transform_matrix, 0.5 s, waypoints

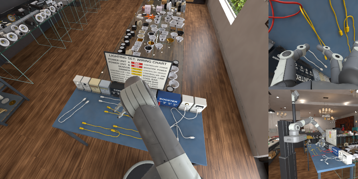R 263 582 86, -23 6 -97, -97 4 24, 22, tips 0 -24 176, 30 125 157, 0 21 178, -30 124 158. Base. Head 48 54. Camera -11 212 968, 39 44 -81, 75 -67 0
matrix: -0.056 -0.970 -0.235 0.263 -0.997 0.043 0.059 0.582 -0.047 0.238 -0.970 0.086; gripper: 0.022; thumb: 0.000 -0.024 0.176; index: 0.030 0.125 0.157; middle: 0.000 0.021 0.178; ring: -0.030 0.124 0.158
base: 0.000 0.000 0.000
head: 0.843 0.943

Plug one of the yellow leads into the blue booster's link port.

matrix: 0.476 -0.879 -0.032 0.139 -0.878 -0.477 0.033 0.691 -0.044 0.013 -0.999 0.084; index: 0.030 0.124 0.157; ring: -0.030 0.126 0.157
